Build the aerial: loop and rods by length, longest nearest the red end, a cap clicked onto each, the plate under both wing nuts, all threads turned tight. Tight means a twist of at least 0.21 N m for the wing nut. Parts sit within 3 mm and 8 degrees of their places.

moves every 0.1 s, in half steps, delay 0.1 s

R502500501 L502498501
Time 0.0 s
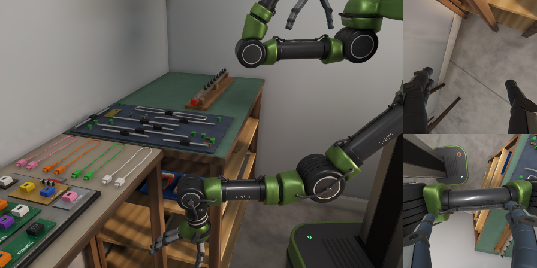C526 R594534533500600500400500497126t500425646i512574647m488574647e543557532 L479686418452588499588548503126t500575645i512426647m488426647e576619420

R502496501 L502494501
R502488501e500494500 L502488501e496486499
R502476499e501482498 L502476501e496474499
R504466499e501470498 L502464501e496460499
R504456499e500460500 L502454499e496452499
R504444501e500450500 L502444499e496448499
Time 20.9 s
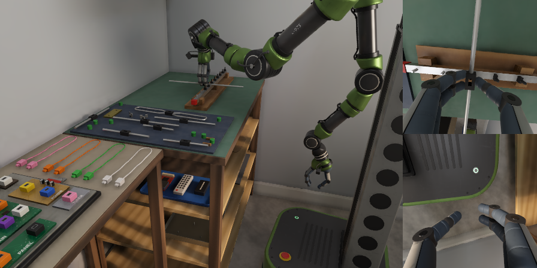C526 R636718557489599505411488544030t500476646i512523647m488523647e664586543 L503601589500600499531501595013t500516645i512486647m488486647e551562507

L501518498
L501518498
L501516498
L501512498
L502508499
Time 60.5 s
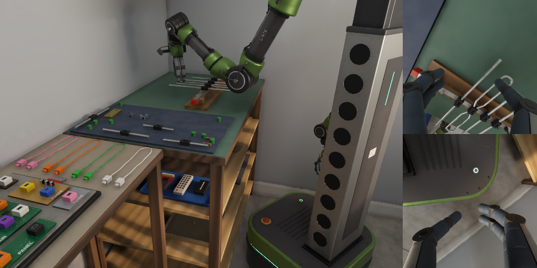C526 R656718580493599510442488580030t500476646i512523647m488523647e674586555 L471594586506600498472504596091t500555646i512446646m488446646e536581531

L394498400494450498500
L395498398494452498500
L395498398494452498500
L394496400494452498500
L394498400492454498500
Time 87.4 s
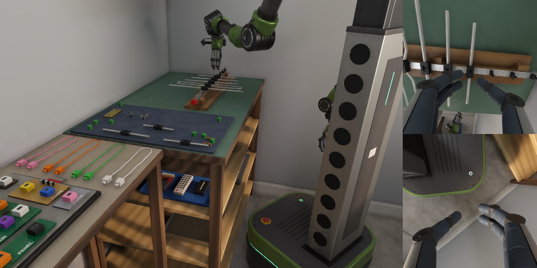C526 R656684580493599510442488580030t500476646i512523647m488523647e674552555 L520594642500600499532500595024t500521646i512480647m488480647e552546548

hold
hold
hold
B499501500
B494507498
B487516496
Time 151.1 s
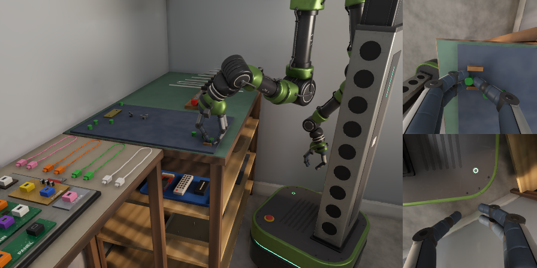C526 R649718601491599508425488565030t500476646i512523647m488523647e673586581 L506616474500600500407499536008t500514646i512489647m488489647e586589519

hold
Li500506498m500506498
hold
hold
L500492500i500506497
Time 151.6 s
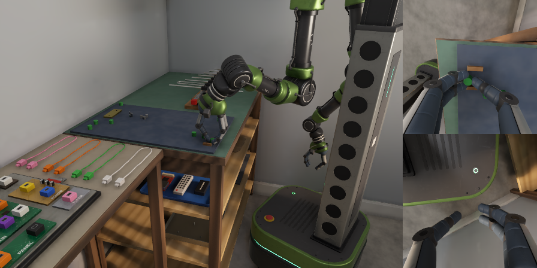C526 R649718601491599508425488565030t500476646i512523647m488523647e673586581 L506616474500600500407499536005t500511645i512489647m488489646e586589519

L500482500
L500460500
L501440502
L498416516500502500500
L494404540500508500500
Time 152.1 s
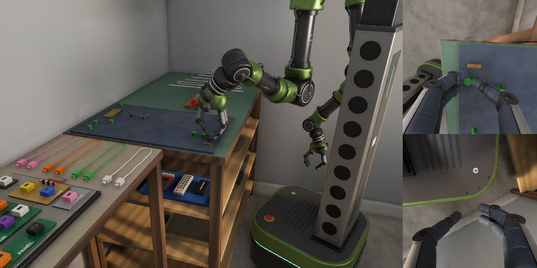C526 R649718601491599508425488565030t500476646i512523647m488523647e673586581 L506610474499600500407499536005t500511645i512489646m488489646e584589517

L488416577500518500500
L483442613501530498500
L478470637501538498500
L476488647500542500500
L477498651502544501500
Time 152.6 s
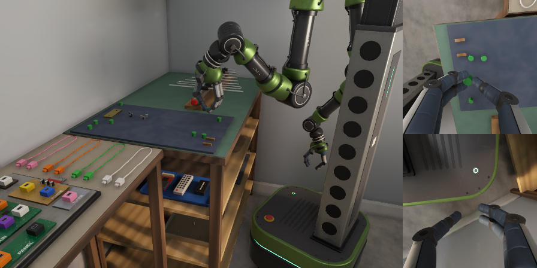C526 R649718601491599508425488565030t500476646i512523647m488523647e673586581 L503594492500600500413500550005t500511645i512489646m488489646e580589514

L477502651502544501500
L477502651502544501500
L475502651502542501500
L477502651504540501500
L479500652504538501500
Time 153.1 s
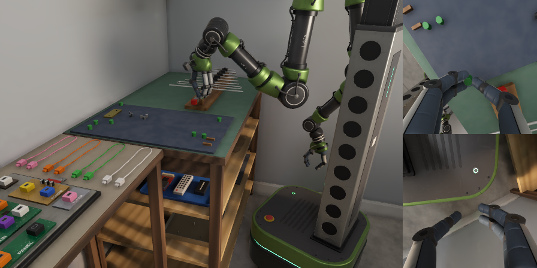C526 R649718601491599508425488565030t500476646i512523647m488523647e673586581 L497594526500600499435501576005t500511645i512489646m488489646e578589514

L485500651502536499500
L491500653502534499500
L495502654502530501500
L501502653502528501500
L507500653502526501500
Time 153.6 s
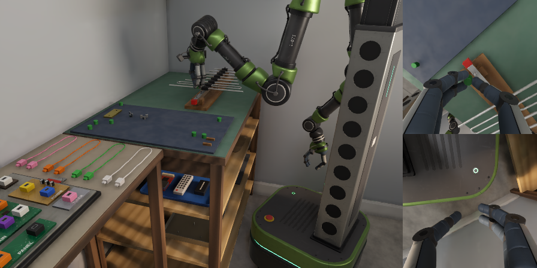C526 R649718601491599508425488565030t500476646i512523647m488523647e673586581 L494594560500600499458501591005t500511645i512489646m488489646e567588520

L514500652502526501500
L520500652502524501500t500493498i500506498m500507497
L525500649502522501500
L534500647502520501500
L538500646504520501500
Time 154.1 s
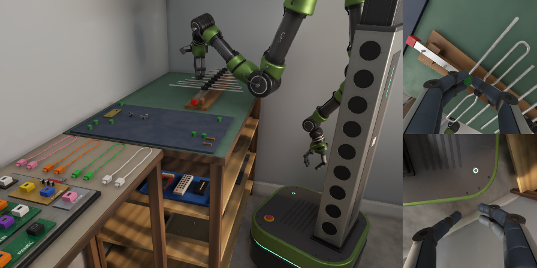C526 R649718601491599508425488565030t500476646i512523647m488523647e673586581 L497594595500600499476501597005t500511645i512489646m488489646e558584533

L547500645502520501500
L552500642502518501500
L558500639502516501500
L563500637502516501500
L568498636502516499500
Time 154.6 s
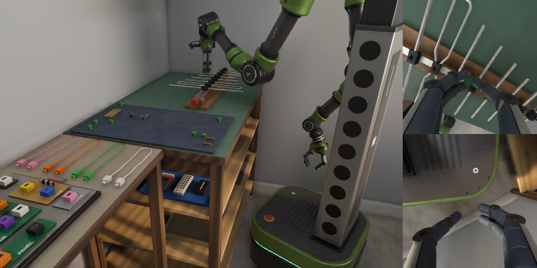C526 R649718602491599508425488565030t500476646i512523647m488523647e673586581 L507594627500600499491501600005t500511645i512489646m488489646e554578549

L568498634502516499500
L570498634502514501500
L569500632502514501500
L569500630502512501500
L564500624502512501500
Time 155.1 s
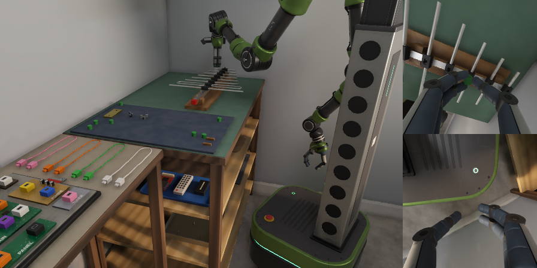C526 R649718602491599508425488565030t500476646i512523647m488523647e673586581 L522594658500600499503501600005t500511645i512489646m488489646e556568568

L556502608502510501500
L546506586504508501500
L528514551
L513520522
L501520502
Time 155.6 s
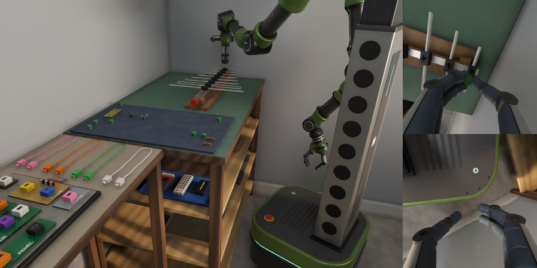C526 R649718602491599508425488565030t500476646i512523647m488523647e673586581 L534595681500600500510500599005t500511645i512489646m488489646e558556583

L499516498
hold
hold
hold
hold
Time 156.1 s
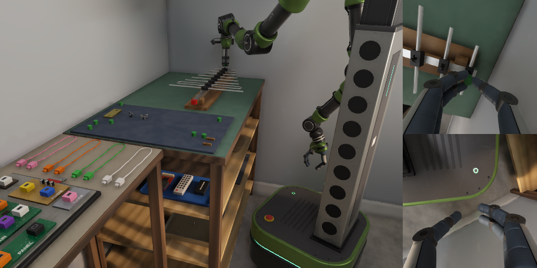C526 R649718602491599508425488565030t500476646i512523647m488523647e673586581 L534599682500600501510499599005t500511645i512489646m488489646e559556583

hold
hold
L499498496
hold
L499498496
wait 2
L499502498495500497500
L496506499489500493500
L496508499
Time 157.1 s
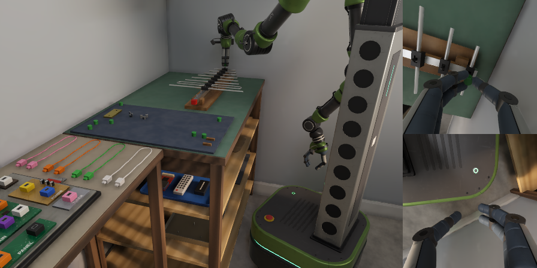C526 R649718602491599508425488565030t500476646i512523647m488523647e673586581 L534599682500600500510500599005t500511645i512489646m488489646e558556583

L498508499
L501508498498500499500
L501506498
hold
L499504496
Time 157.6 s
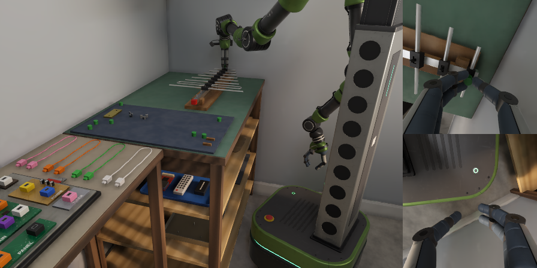C526 R649718602491599508425488565030t500476646i512523647m488523647e673586581 L534601682503600495510504599005t500511645i512489646m488489646e557552585

hold
hold
hold
Lt500495498i500504499m500505499
Lt500498499i500501499m500502499
